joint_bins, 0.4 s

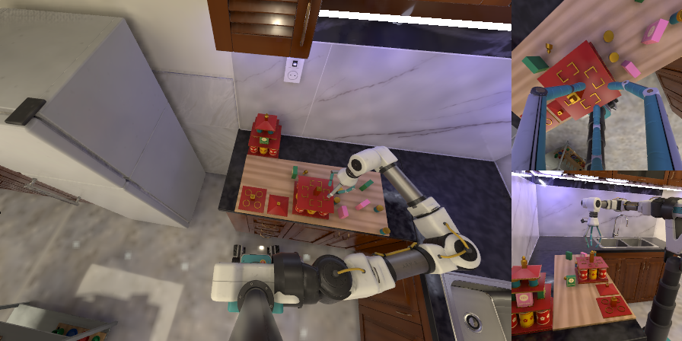R joints 77 82 -76 109 -90 90 8, 408 -384 223, 0 4 -100, -95 -32 -1, 52, tips 0 -32 199, 28 16 199, -28 16 199. Torso joints 481. Base. Camera 40 -9 1136, 46 2 -89, 2 -100 -1

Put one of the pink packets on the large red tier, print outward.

102 153 113 116 119 88 126 76 128 128 128 128 128 128 128 128 128 128 128 128 128
